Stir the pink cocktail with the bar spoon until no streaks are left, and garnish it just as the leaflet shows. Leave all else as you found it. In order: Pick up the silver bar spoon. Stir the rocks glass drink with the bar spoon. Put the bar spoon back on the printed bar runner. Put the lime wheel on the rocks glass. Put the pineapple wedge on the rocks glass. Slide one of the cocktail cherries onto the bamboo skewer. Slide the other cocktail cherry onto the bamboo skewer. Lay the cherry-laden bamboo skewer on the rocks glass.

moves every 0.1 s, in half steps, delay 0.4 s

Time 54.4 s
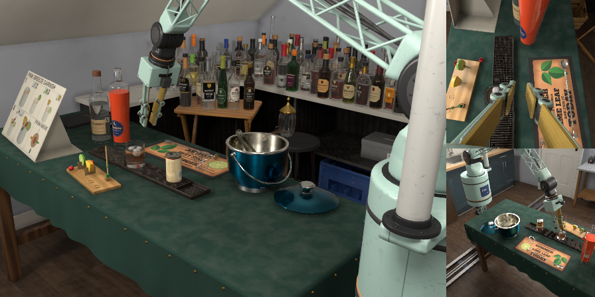C520 R430633689475593526579505561028e512485592

R395496449503506508500
R396496452503506508500
R396496452503506508500
R396496452503506508500
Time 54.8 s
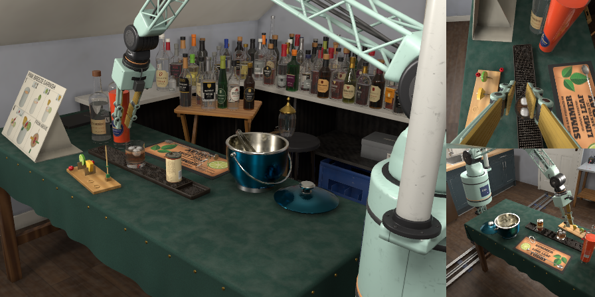C520 R409632678473592528582507558028e500488584

R397498450503506508500
R405508453504506506500
R415520459504506506500
R444532472504504506500
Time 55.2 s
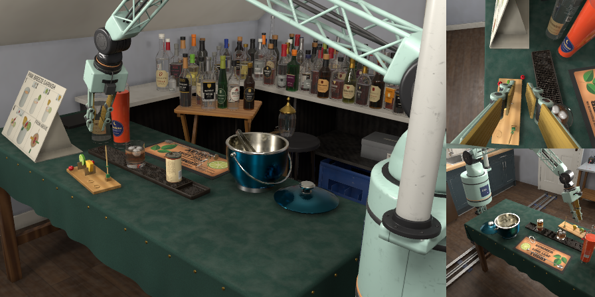C520 R388631667471591531584509554028e489493575

R474538490502502505500
R494526500
R500510500500500504500
hold
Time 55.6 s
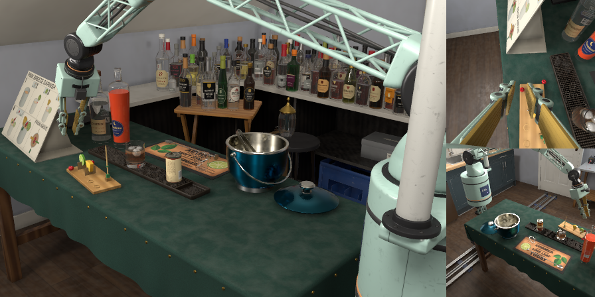C520 R368633657470589534586510549028e478502567

hold
R523510519498494493500
R544524536497488486500
R559546548495482481500
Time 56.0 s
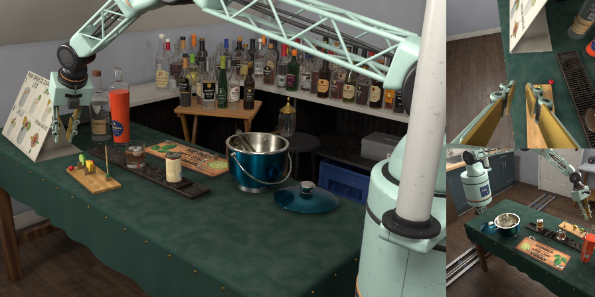C520 R365638655469588535587512548028e476507566

R557566546493480478500
R535574531496484483500
R514574514497492490500
R502558501
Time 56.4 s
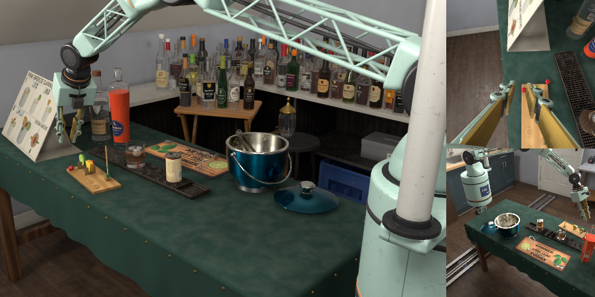C520 R369640659471590533585508552028e477509569

R500540500
R500518500
hold
hold
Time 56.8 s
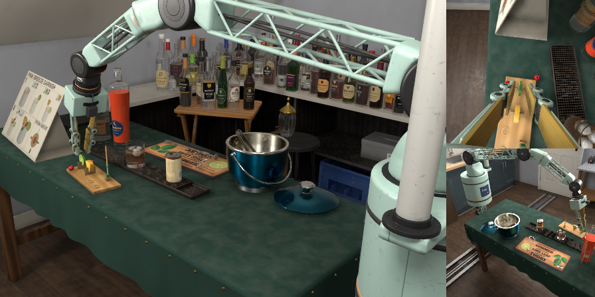C520 R377654665479594527579501561028e479525576

R500500500500500500479
hold
hold
hold
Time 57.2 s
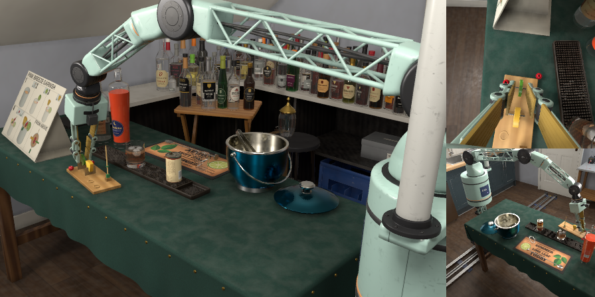C520 R377659665479594527579500561028e478529576

hold
hold
hold
R500500500500500500497
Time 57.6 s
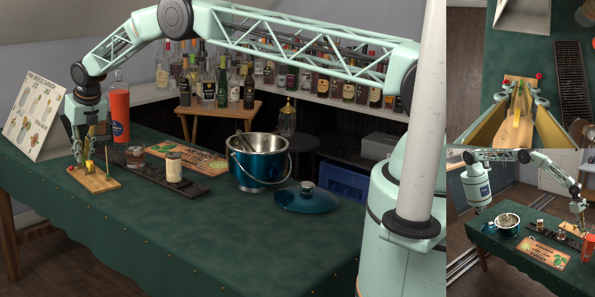C520 R377660665479594527579500561011e478529576

hold
hold
hold
hold
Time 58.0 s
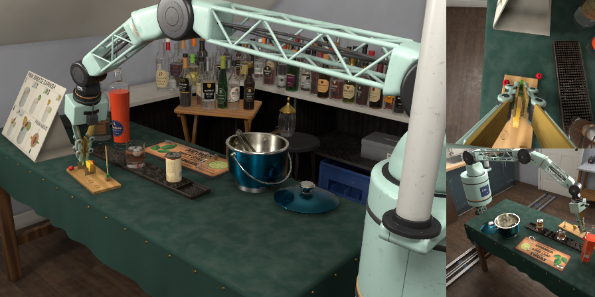C520 R377659666479594527579500561006e478529576

R500472500
R504442500
R524416499500502500500
R550418498500506500500
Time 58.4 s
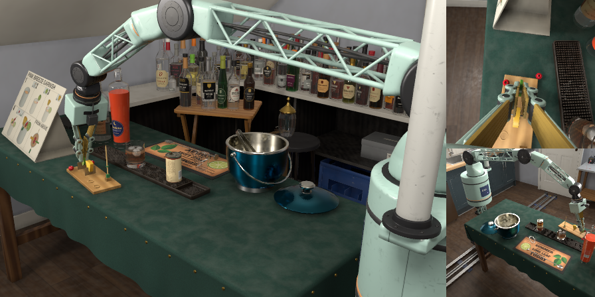C520 R377660665479594527579500561006e478529576

R577434500498506499500
R595450498497506497500
R604466497497506497500
R607470496497508497500
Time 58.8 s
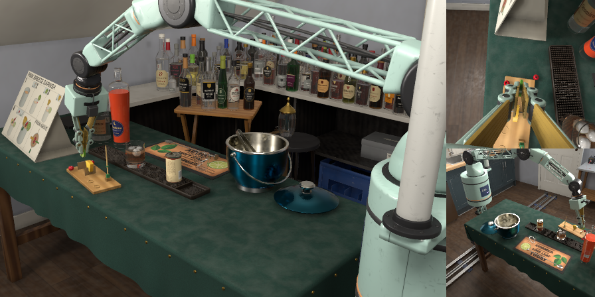C520 R377652665479594528580500561006e480519576

R606470498497508497500
R607476500
R603482499496506494500
R593494497496508494500
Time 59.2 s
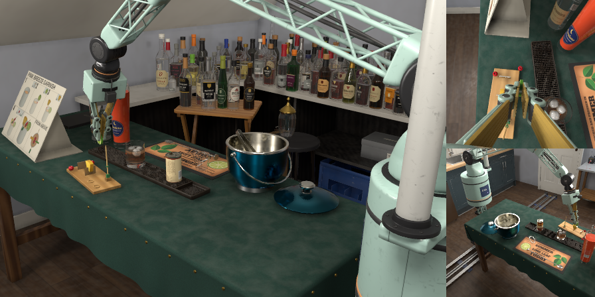C520 R396639666479593530582501557006e489494576

R563518498
R532536501497504497500
R510530502
hold
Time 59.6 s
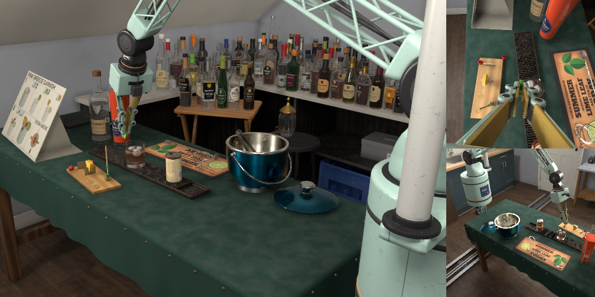C520 R416633665480593530584501554006e500477577

R500498500
hold
hold
hold
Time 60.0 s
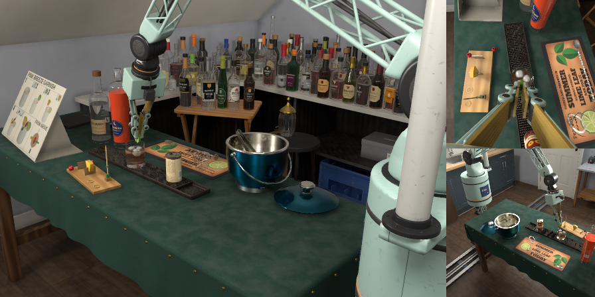C520 R427638665482594530586501551006e503477579

R501512498
R501526498
R500532500501500498500
R500530500501500498522
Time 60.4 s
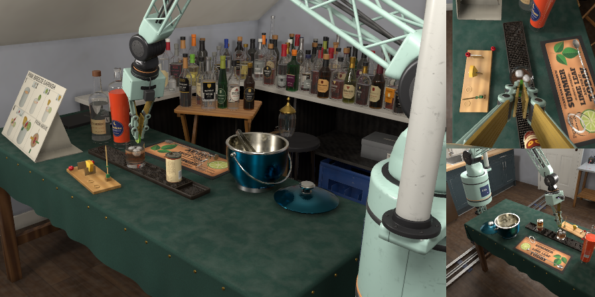C520 R427638666482594530586500550006e502477579

R500520500500500500500
R500508500
hold
hold
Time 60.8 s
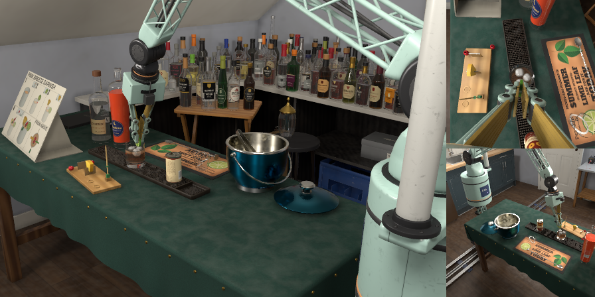C520 R427642665483594530586500550006e501480580

hold
hold
hold
R498470499
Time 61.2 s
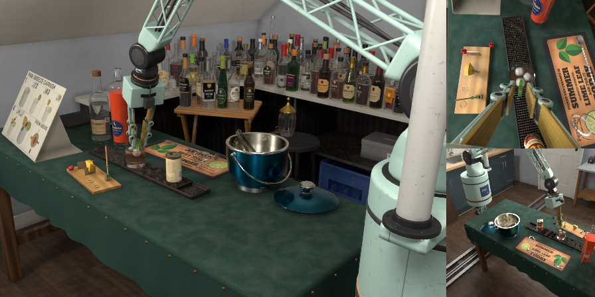C520 R427644665483594530586500550027e501481581

R491442496500498500504
R464434488498496499500
R430458482497494497500
R405494474495492496500
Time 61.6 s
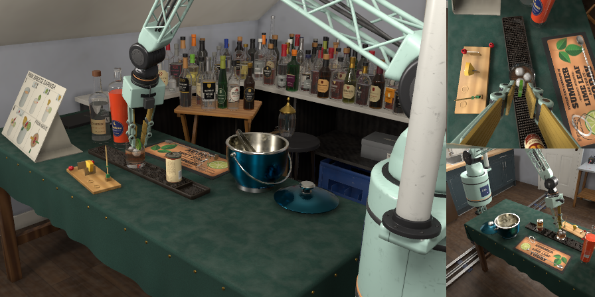C520 R427644665483594530586500550028e501481581

R396518469497492497500
R395536472496492499500
R396542471498492499500
R403544473497492501500
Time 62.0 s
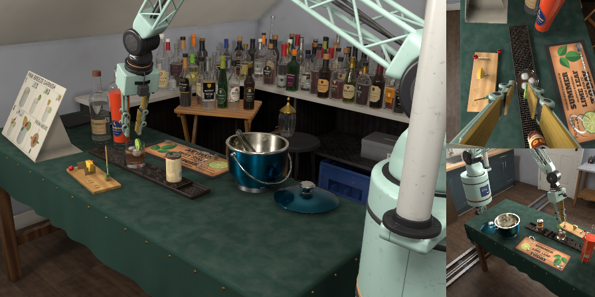C520 R420633663482594528585500553032e500477577

R413552475499494502500
R444556485499494502500
R473552492
R492530499
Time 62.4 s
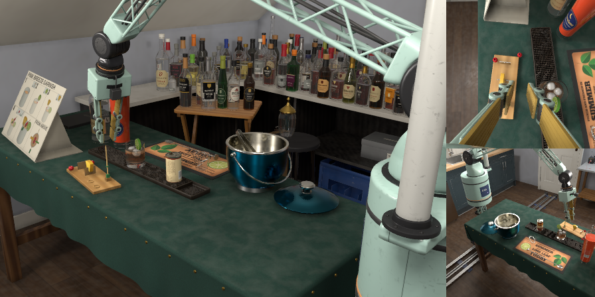C520 R399638657484596524582499557032e488492573

R497512501500498504500
hold
hold
hold
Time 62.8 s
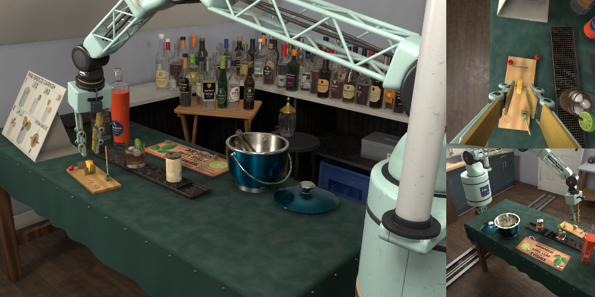C520 R386649653485596522580499560032e480508572

hold
R499522502
R499542502
R500550500
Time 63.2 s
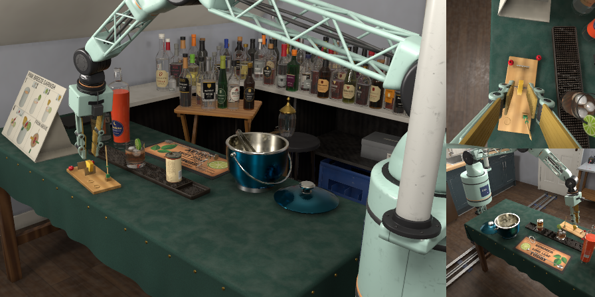C520 R386650653483596522579500561032e480508572

R500534500
R500516500
hold
hold
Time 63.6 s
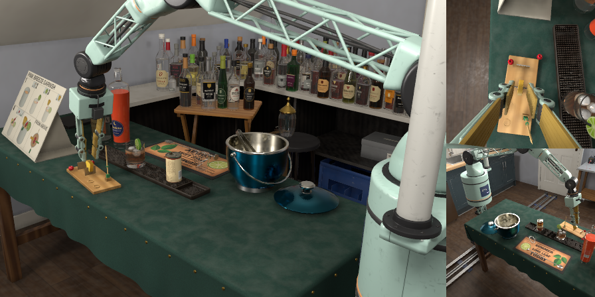C520 R386653653483596522579500561032e480511573

R501498498502500501477
hold
R500500500500500500500
hold
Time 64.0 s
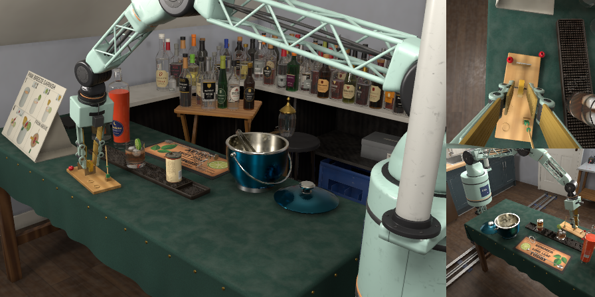C520 R386659653483596522579500561032e479515573

hold
hold
hold
R500500500500500500497
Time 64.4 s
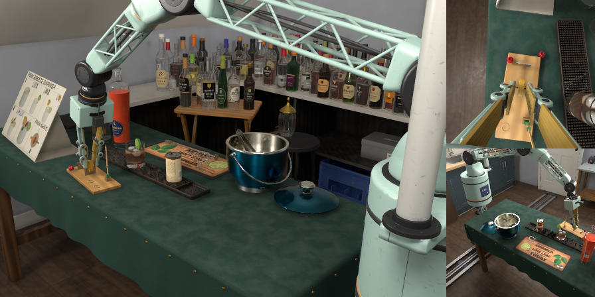C520 R386659653483596522579500561020e479514573

hold
hold
hold
hold
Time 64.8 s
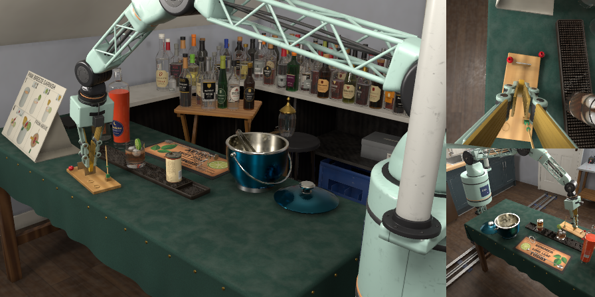C520 R386659653483596522579500561011e479514573

R502472501
R505442504
R521414517500504500500
R541414533498506499500
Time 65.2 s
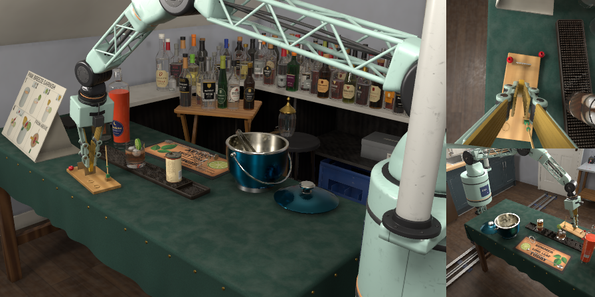C520 R386659653483596522579500561011e479514573

R563430552498508499500
R579446562498508499500
R585460569498508499500
R585464569499508497500
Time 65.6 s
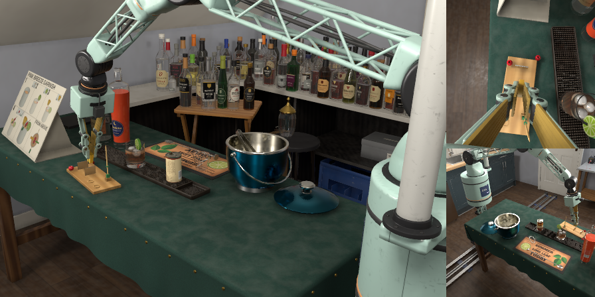C520 R388649654483596523580500560011e481506573

R583470568499508497500
R575484561499508497500
R553510542
R528530522501504498500
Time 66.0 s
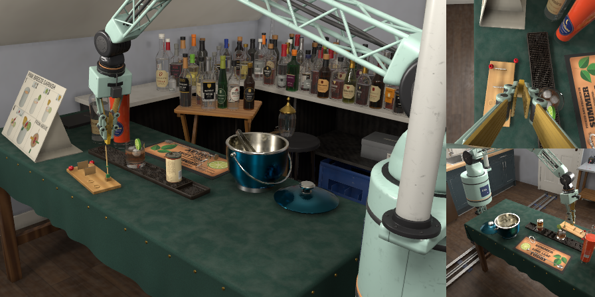C520 R402637667484596523583501555011e491495579

R508532507
hold
hold
hold
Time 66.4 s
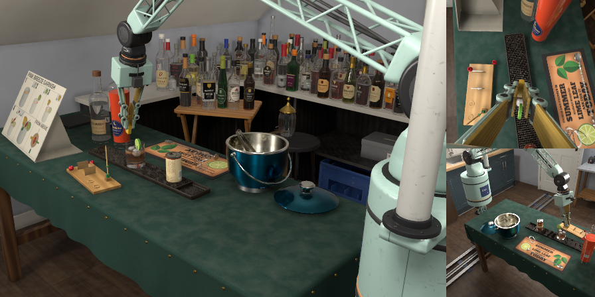C520 R416633679485596523586501552011e500492586

hold
hold
R500512500
R500526500
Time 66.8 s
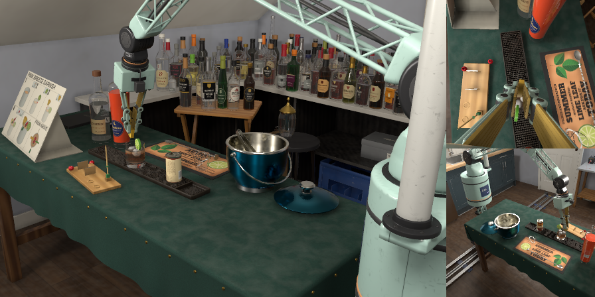C520 R418637680486596524586500551011e500494587

R500534500
R500530500500500500521
R500516500
hold
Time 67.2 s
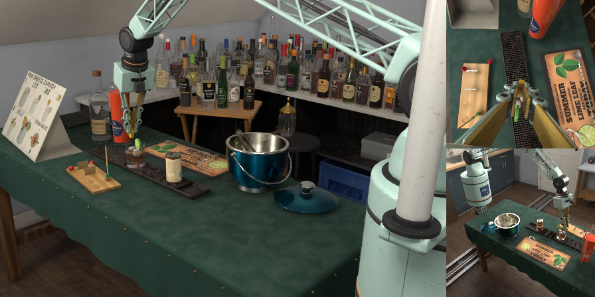C520 R418637680486596524586500551011e499494587

hold
R500500500
hold
hold
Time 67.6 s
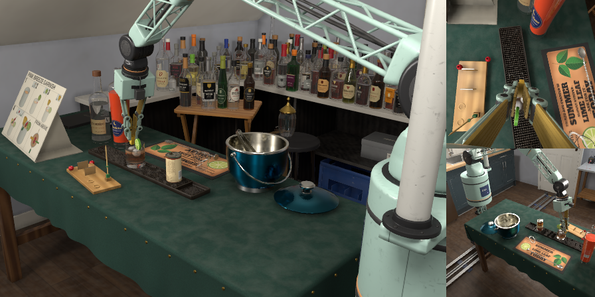C520 R418644680486596524586500551011e498498588

hold
R498470499502498501500
R491440496502492501496
R460436487501480503500
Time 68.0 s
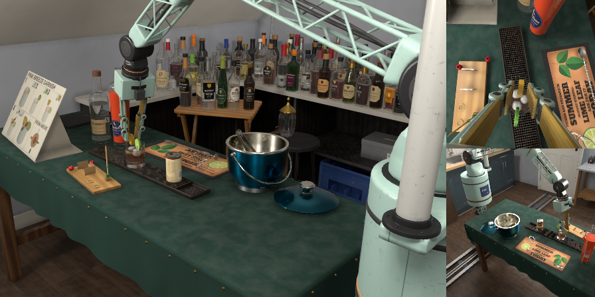C520 R418644680486596524586500551032e498498588

R425466478501468503500
R400510470501462503500
R395532466503460503500
R394548468504460506500
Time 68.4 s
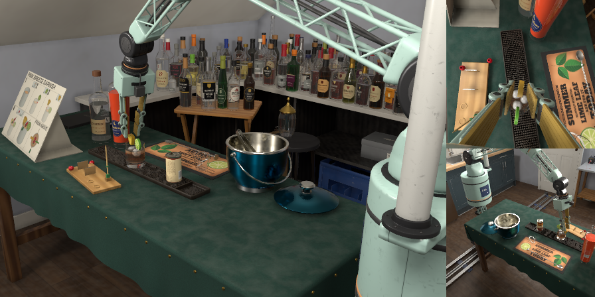C520 R418638680485596525585500553032e499494587

R394552468503460508500
R394546470503460510500
R394550470503460510500
R400558470505462510500
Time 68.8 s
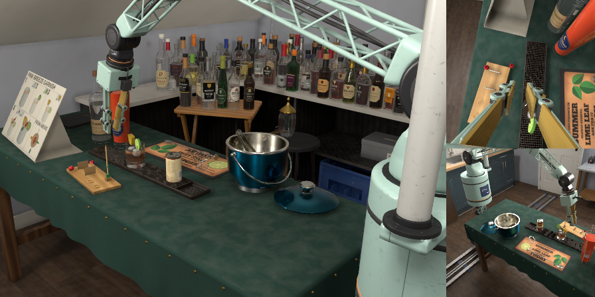C520 R400636674478595521569500572028e493500584

R411562474505464510500
R441562486503470510500
R470556495502478507500
R489534500502488507500
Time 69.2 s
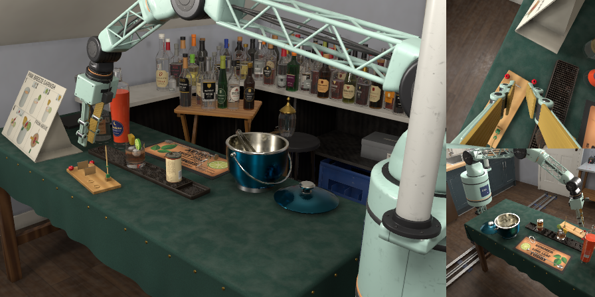C520 R381644668472595516549500587028e485521582

hold
hold
hold
R500520500
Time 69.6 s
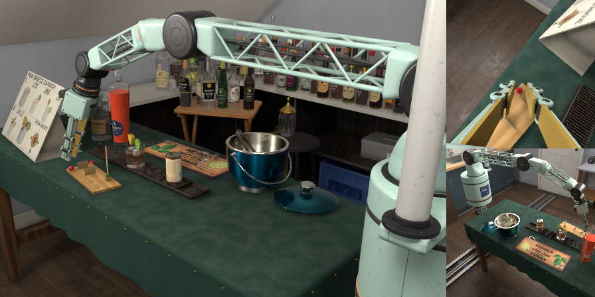C520 R366657663466594510526500596028e481544582

R498536499
R498542499
R498530499501500503500
R500514500
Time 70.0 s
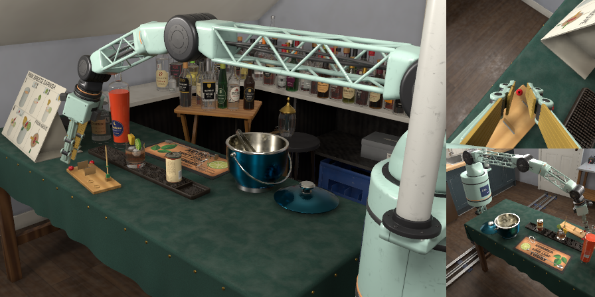C520 R366659663464593509525500597028e481544582

hold
hold
R500500500500500500492
hold
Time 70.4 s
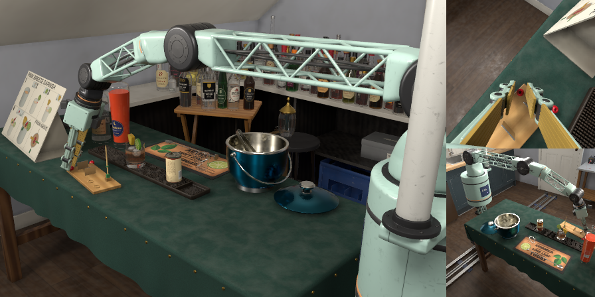C520 R365666663464593509525500597028e481550582

hold
hold
hold
hold
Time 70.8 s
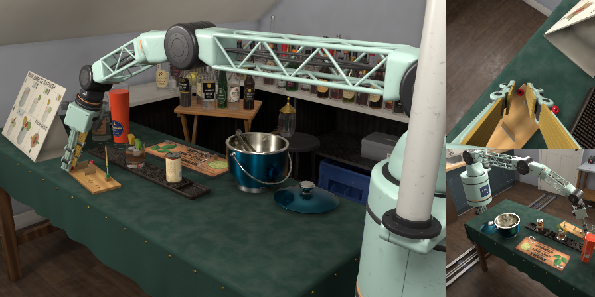C520 R365666663463592509525500597028e481549582

R500500500500500500496
hold
hold
hold
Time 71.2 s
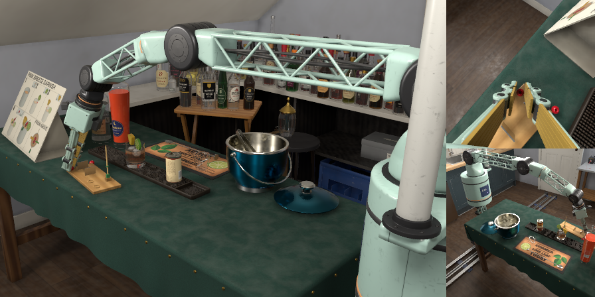C520 R365667663463592509525500597020e481549582

R503472499500506500500
R505444498500512500500
R514424492500518500500
R525432484499524497500
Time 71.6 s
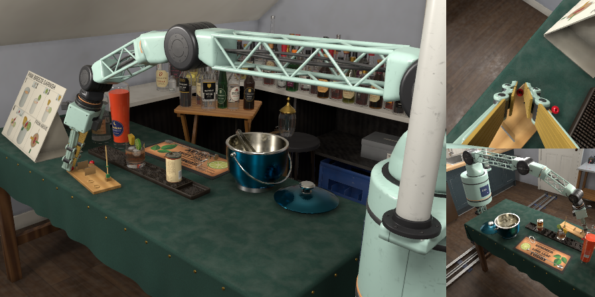C520 R365667663463592509525500597018e481549582

R534436479499528497500
R548436471499532497500
R560442465500534496500
R569444460498536495500
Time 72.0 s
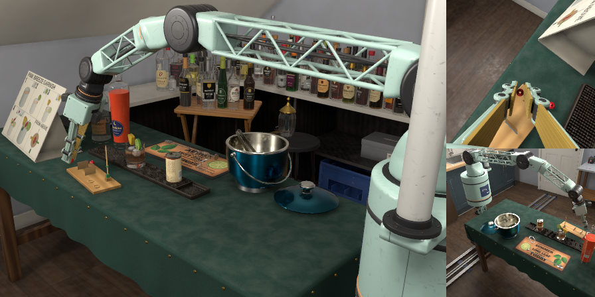C520 R367657663463592512532500595018e481535581

R572440457498538495500
R575442456498538495500
R576444454496538494500
R576448454497540492500
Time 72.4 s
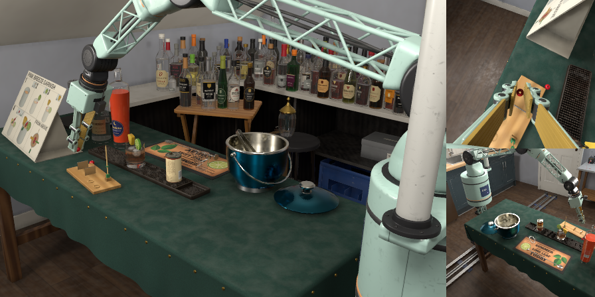C520 R376645657466592521552501585018e483506576

R572460459497538492500
R552492471498532493500
R528524487498522493500
R508532497498514493500
